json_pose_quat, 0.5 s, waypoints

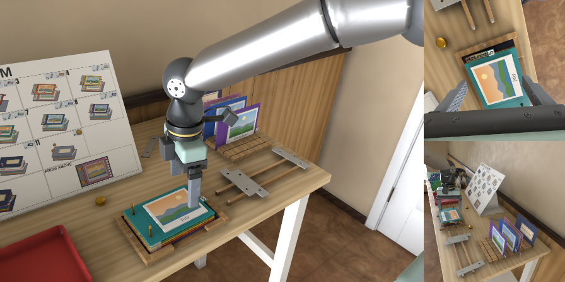R 499 374 85, 0 0 -100, -97 25 0, 94. Camera 51 685 536, 65 -54 -53, -61 -79 6
{"arm": {"position": [0.499, 0.374, 0.085], "rotation": [0.001, 0.614, -0.790, -0.001], "gripper": 0.094}}

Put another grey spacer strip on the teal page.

{"arm": {"position": [0.501, 0.209, 0.092], "rotation": [0.001, 0.353, -0.935, 0.002]}}
